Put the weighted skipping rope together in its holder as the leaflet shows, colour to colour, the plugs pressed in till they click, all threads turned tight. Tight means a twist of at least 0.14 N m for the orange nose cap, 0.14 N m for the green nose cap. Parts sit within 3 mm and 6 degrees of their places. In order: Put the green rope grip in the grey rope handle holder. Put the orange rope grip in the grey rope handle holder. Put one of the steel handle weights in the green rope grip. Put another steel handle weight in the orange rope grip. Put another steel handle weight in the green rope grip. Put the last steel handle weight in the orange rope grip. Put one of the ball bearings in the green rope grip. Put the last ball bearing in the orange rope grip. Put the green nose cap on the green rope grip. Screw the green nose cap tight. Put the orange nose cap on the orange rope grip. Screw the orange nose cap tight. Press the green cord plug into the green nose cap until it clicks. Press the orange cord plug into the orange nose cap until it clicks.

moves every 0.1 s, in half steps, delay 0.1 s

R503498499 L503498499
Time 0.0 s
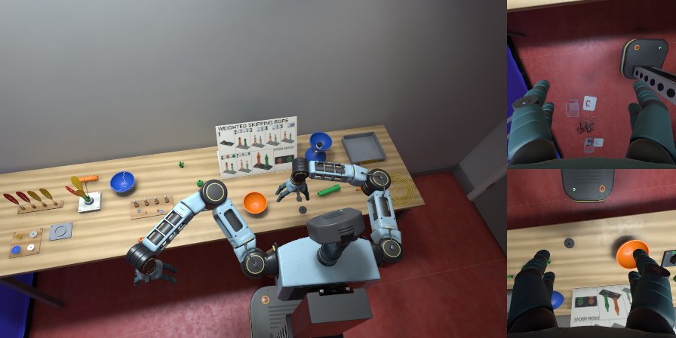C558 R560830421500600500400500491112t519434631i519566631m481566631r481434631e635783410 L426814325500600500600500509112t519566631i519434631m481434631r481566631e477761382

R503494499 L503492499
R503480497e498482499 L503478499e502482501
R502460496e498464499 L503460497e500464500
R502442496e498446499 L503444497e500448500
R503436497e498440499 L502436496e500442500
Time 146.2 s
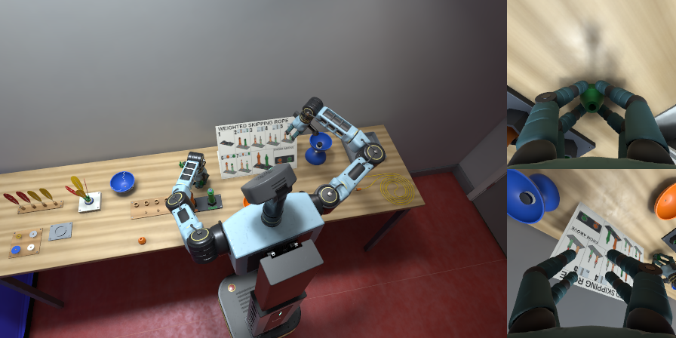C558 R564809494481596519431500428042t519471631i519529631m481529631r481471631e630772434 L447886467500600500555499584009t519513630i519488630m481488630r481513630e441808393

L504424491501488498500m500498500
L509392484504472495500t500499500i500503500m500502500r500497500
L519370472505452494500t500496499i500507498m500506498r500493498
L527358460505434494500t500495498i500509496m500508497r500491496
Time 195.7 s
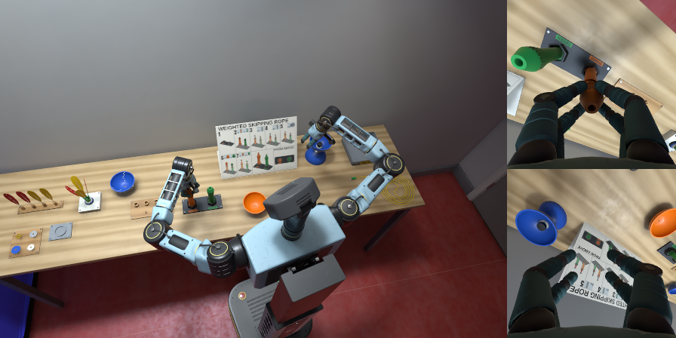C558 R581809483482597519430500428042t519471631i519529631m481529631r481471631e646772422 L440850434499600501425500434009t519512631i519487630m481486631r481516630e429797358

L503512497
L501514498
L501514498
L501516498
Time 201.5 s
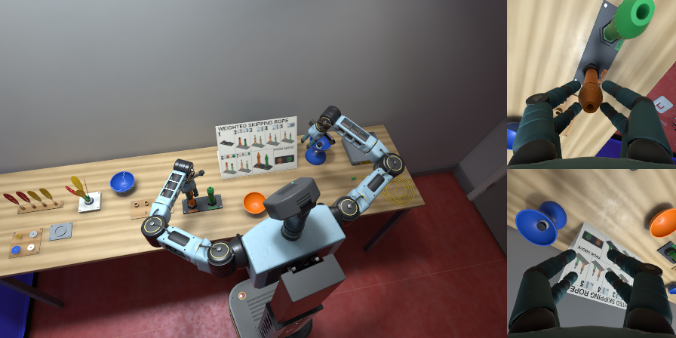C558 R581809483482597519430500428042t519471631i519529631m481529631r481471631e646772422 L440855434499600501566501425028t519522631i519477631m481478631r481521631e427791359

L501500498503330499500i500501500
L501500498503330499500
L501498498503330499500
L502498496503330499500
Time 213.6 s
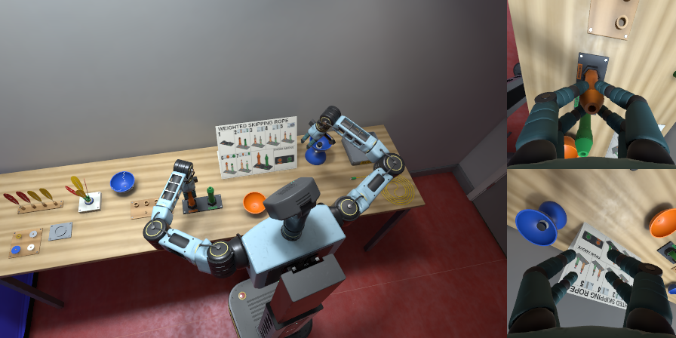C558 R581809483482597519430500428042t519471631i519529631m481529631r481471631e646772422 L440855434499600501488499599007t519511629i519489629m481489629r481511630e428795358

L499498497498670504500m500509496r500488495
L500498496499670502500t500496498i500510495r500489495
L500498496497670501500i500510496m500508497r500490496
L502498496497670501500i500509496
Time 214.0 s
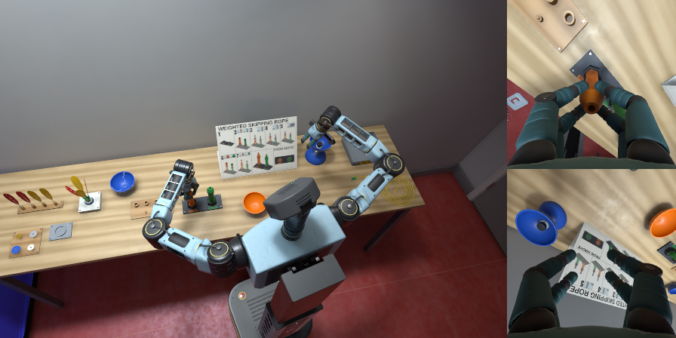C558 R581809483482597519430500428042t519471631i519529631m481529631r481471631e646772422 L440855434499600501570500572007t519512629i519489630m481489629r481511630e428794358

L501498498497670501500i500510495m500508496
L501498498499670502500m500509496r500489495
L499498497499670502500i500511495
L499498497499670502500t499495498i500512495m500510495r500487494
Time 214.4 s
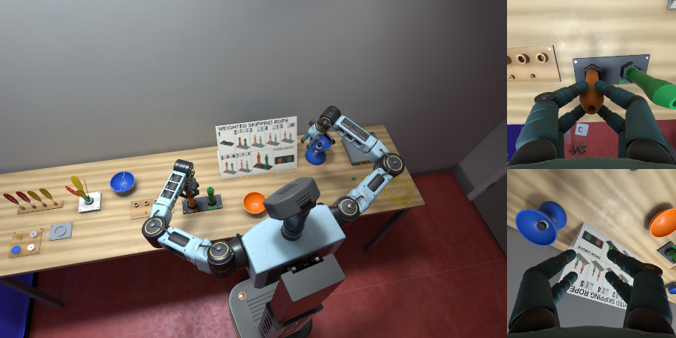C558 R581809483482597519430500428042t519471631i519529631m481529631r481471631e646772422 L440855434499600501600501502007t519511629i519488629m481489629r481511630e428793359

L499498497497670501500t499494498i500513494m500511495
L499498497497670501500m500512495r500486494
L501498498497670501500
L501498498499662502500m500511495
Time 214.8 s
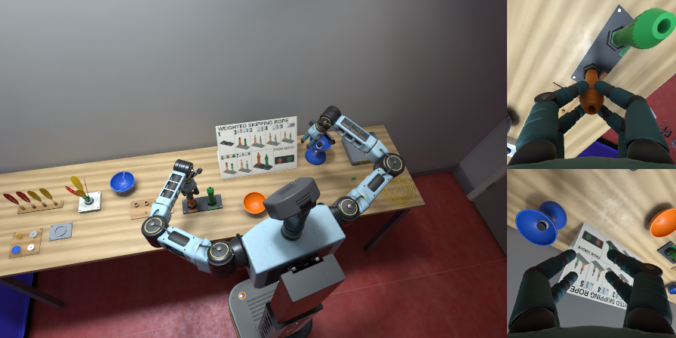C558 R581809483482597519430500428042t519471631i519529631m481529631r481471631e646772422 L440856434499600501564501424006t519511629i519489629m481489629r481511630e427791359

L501498498499620502500
Lt499495498i500512495m500510495r500488494
L499498497500532500500
hold
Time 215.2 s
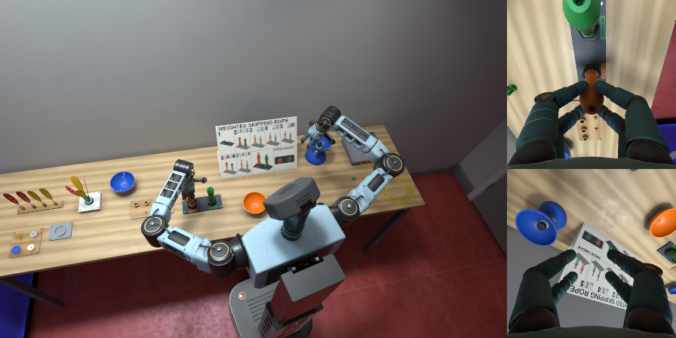C558 R581809483482597519430500428042t519471631i519529631m481529631r481471631e646772422 L440856434499600501508501400007t519511629i519489629m481489629r481511630e427790359

hold
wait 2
L502498496500494500500m500511495r500487495
L502498496500484500500t499499499i500507497m500506497r500492497
L502498496500462500500t499505501i500497500m500497500r500503500
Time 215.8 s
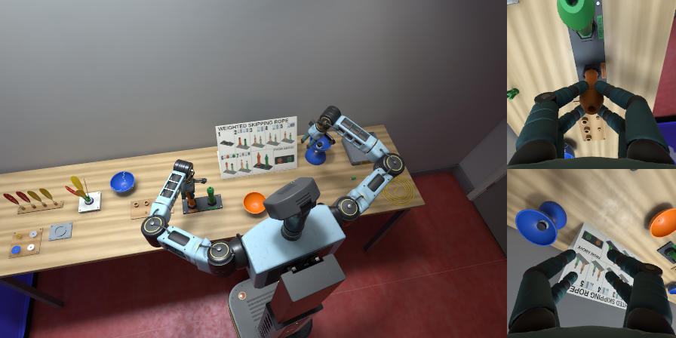C558 R581809483482597519430500428042t519471631i519529631m481529631r481471631e646772422 L440856434499600501506501400007t519511629i519489629m481489629r481511629e427790359

L499498497500434500500t499510502i500490502m500490502r500510501
L499498497502398501500t500510502i500489502m500489502r500511501
L501498498503368499500t500509502i500489502m500489502r500510502
L501498498503348499500t500503501m500494501r500505501
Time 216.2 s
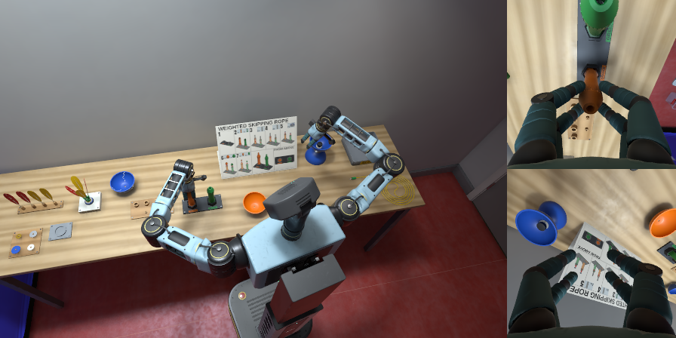C558 R581809483482596519430500428042t519471631i519529631m481529631r481471631e646772422 L440855434499600500534501406021t518520631i519482631m481482630r481518630e427791359

L501498498503338499500i500498500m500499500r500501500
L499498497503334499500i500501500e501500503
L499498497503334499500
L499500497503332499500
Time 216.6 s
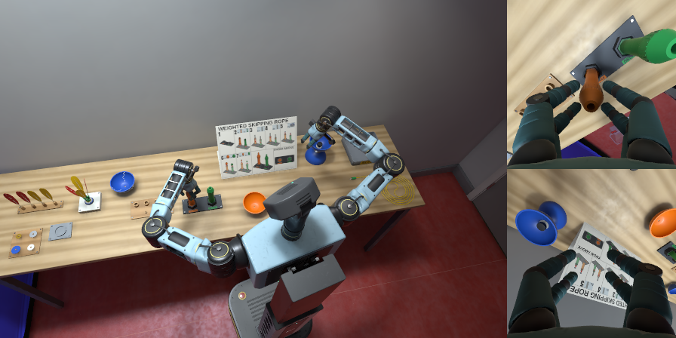C558 R581809483482597519430500428042t519471631i519529631m481529631r481471631e646772422 L440855434499600501591501460030t518523632i519477631m481477631r481522631e428792359

L501498498503332499500t500499499
L501500498503332499500
L502500496503332499500
L502500496503332499500
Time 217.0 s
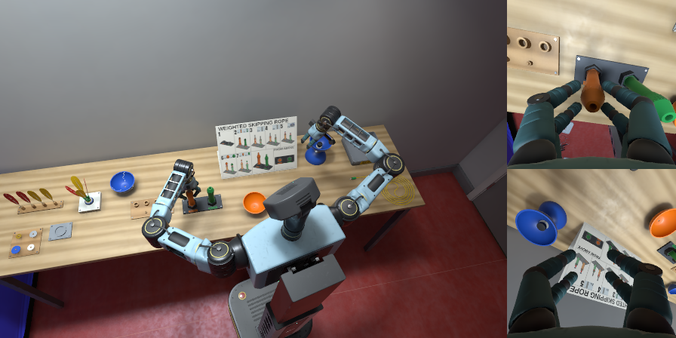C558 R581809483482597519430500428042t519471631i519529631m481529631r481471631e646772422 L440855434499600501589501545028t518522631i519478631m481477631r481522631e428792359

L501498498503332499500
L499498497503332499500
L499500497503332499500
L501500498503332499500
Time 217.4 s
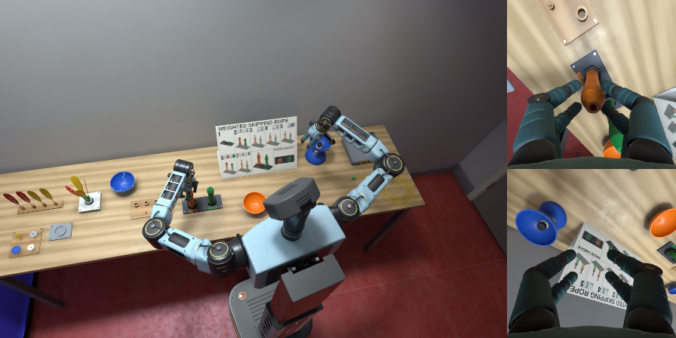C558 R581809483482597519430500428042t519471631i519529631m481529631r481471631e646772422 L440855434499600501512500599028t518522631i519478631m481477631r481522631e428795358

L501500498503332499500
L501500498503332499500
L499498497503340499500
L499498497501382498500
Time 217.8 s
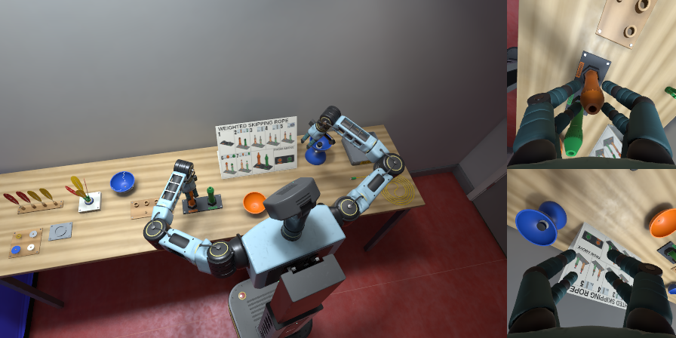C558 R581809483482597519430500428042t519471631i519529631m481529631r481471631e646772422 L440855434499600501439499579028t518522631i519478631m481477631r481522631e429796358

L499498497501428498500
hold
hold
hold
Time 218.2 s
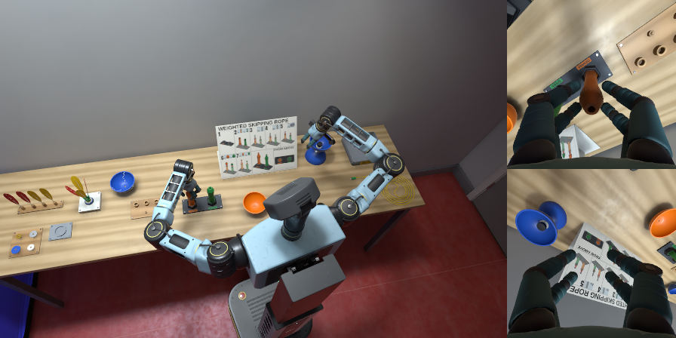C558 R581809483482597519430500428042t519471631i519529631m481529631r481471631e646772422 L440855434499600501408499539028t518522631i519478631m481477631r481522631e429797358

hold
L501500498500504500500t500496500i500506499m500505500r500496500
L501500498500508500500
L501500498500510500500t500496500i500506500m500505500r500496500
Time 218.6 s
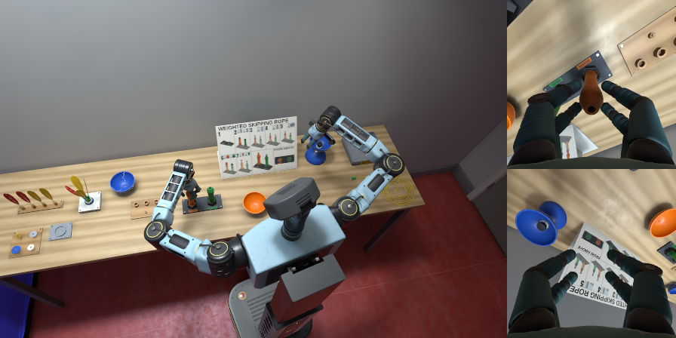C558 R581809483482597519430500428042t519471631i519529631m481529631r481471631e646772422 L440855434499600500408499539022t518519631i519481631m481480631r481520631e429797358

L501498498500512500500t500496500i500505500m500505500r500496500
L499498497500514500500t500496500m500504500r500496500
L499498497500520500500t500498500i500503499m500504499r500497499
L499498497500536500500t500493497i500512495m500513495r500487495
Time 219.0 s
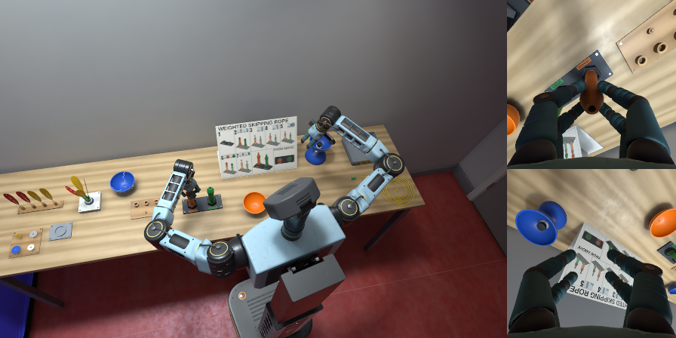C558 R581809483482597519430500428042t519471631i519529631m481529631r481471631e646772422 L440855434499600500410499544014t518515631i519485631m481484631r481517631e429797358

L499500497500556500500t500488494i500521490m500521490r500479490
L501498498499586502500t500491496i500515493m500516493r500484493
L502498496499610502500t500490496i500516492m500518491r500482492
L502498496499628502500i500516492
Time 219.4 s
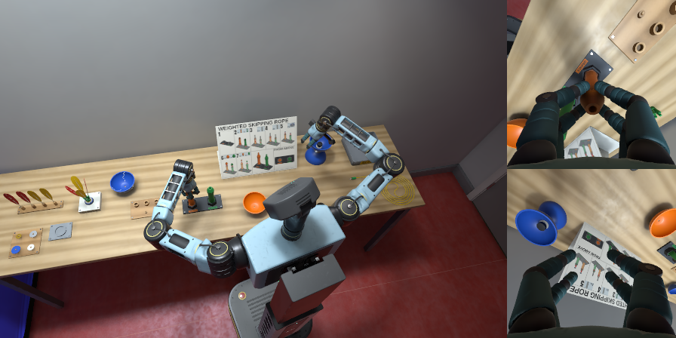C558 R581809483482597519430500428042t519471631i519529631m481529631r481471631e646772422 L440856434499600500428499570005t519511629i519490629m481488630r481514630e429797358

L500498496499636502500t500490496i500519490m500521490r500479490
L499498497499640502500t499489495i500521488m500523488r500476488
L499498497499640502500t499488494i500522487m500524486r500475486
L499498497497640501500t499490495i500520489m500522488r500476488
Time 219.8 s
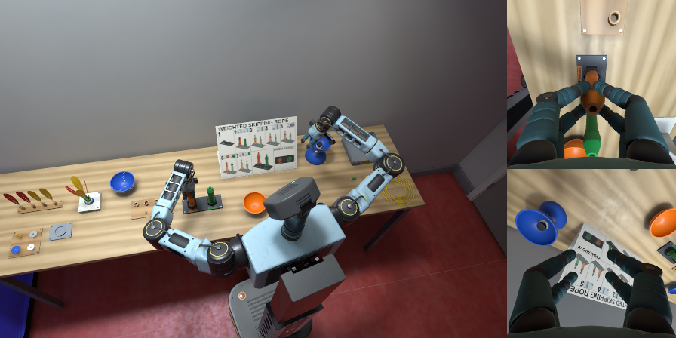C558 R581809483482597519430500428042t519471631i519529631m481529631r481471631e646772422 L440856434499600501490499600002t519509628i519491629m481489629r481514630e428795358

L501498498497638501500t499492496i500518490m500520489r500478489
L501498498499622502500i500517491m500519490r500479490
L501498498499602502500t499493497
L500498496500586500500r500480490
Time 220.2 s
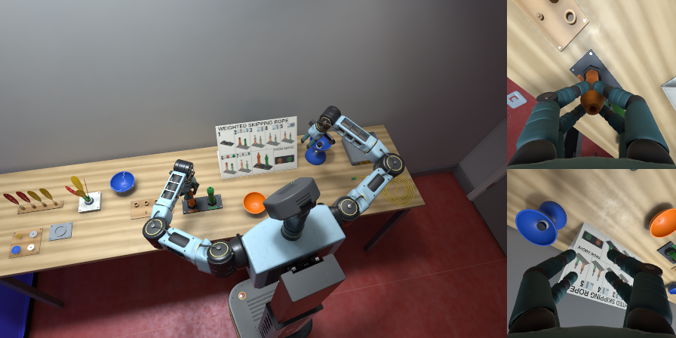C558 R581809483482597519430500428042t519471631i519529631m481529631r481471631e646772422 L440856435499600501561500579002t519509628i519491629m481488629r481514630e428794359

L500498496500578500500
L500498496500574500500t499498499i500510496m500512495r500487495
L501498498499572502500
L501498498499572502500
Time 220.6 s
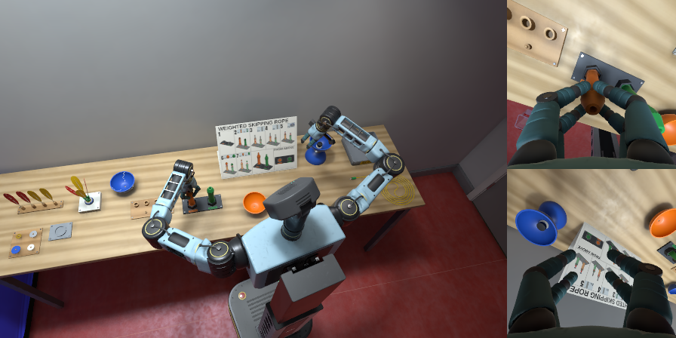C558 R581809483482597519430500428042t519471631i519529631m481529631r481471631e646772422 L440856434499600501587500549003t519510628i519491629m481488630r481515630e428793358

L501498498499572502500t499496498i500511494m500513494r500485494
L501498498499572502500
L499498497500572500500
L499498497500572500500t499495498i500513494m500515493r500483493
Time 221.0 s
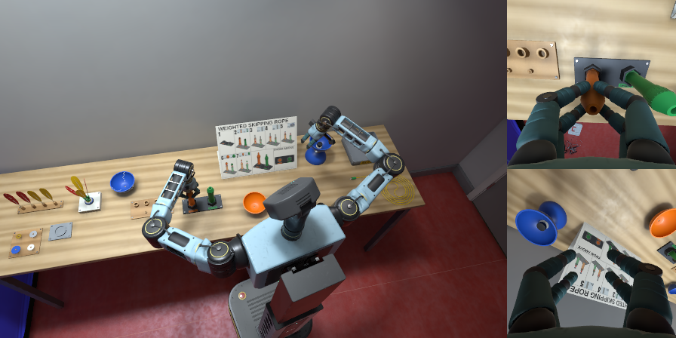C558 R581809483482597519430500428042t519471631i519529631m481529631r481471631e646772422 L440856434499600501598501518003t519510628i519491629m481488630r481515630e428793359

L499498497500572500500t499492497i500517491m500519490r500479490
L500498496499574502500t499491496i500519489m500521488r500476488
L500496496499572502500t499491496i500519489m500522488
L500496496499560502500t499493497i500517491m500520490r500477489
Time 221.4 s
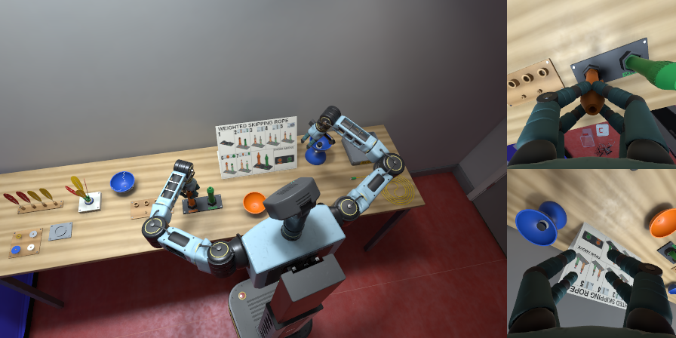C558 R581809483482597519430500428042t519471631i519529631m481529631r481471631e646772422 L440856434499600501597501475000t519508627i519492628m481489629r481515630e428792359

L500496496500546500500t499495498i500515492m500518491r500479490
L502496496500534500500t499497498i500513493m500515492r500481491
L502496496500528500500t498499499i500511495m500511494r500484493
L502498496500498500500t498500500i500508496m500507496r500486494
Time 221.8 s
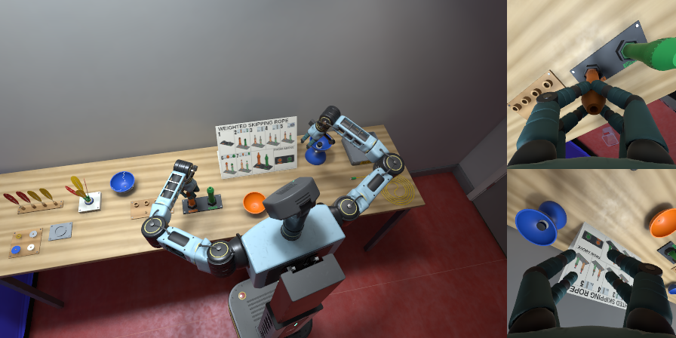C558 R581809483482597519430500428042t519471631i519529631m481529631r481471631e646772422 L440856434499600501590501456000t521507627i519492628m481493628r481514630e427792359

hold
hold
hold
hold
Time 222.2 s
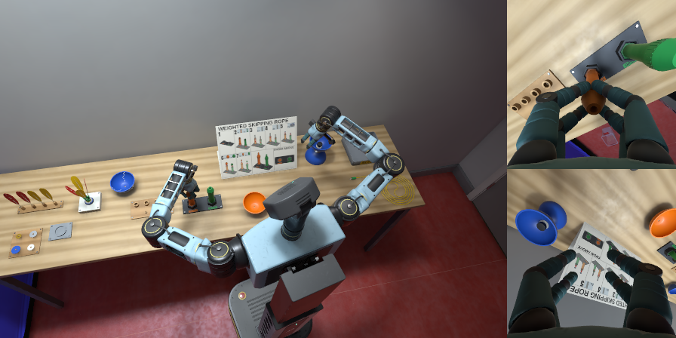C558 R581809483482597519430500428042t519471631i519529631m481529631r481471631e647772422 L440856434499600501591501459000t521507627i519491628m481492629r481514630e427792359

L500498496500476500500
L500498496500458500500t498500500i500508497m500506497r500488496
L500498496500456500500t498501500i500507497r500489496
Lt498500500
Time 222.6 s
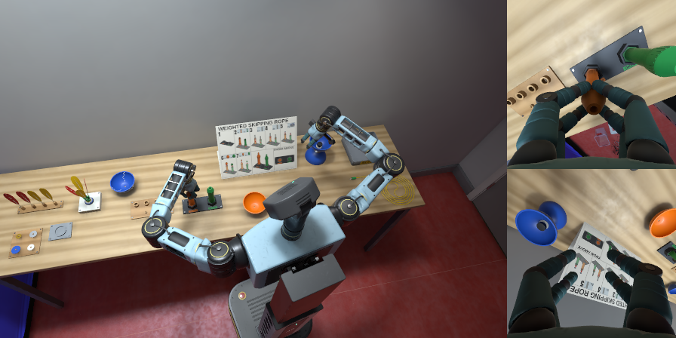C558 R581809483482597519430500428042t519471631i519529631m481529631r481471631e646772422 L440856434499600501596501471001t521508628i519492628m481491629r481514630e427792359

L501498498i500508497r500488495
Lt498501501i500504499m500504498r500492497
Li500505498r500491496
Lt498500500
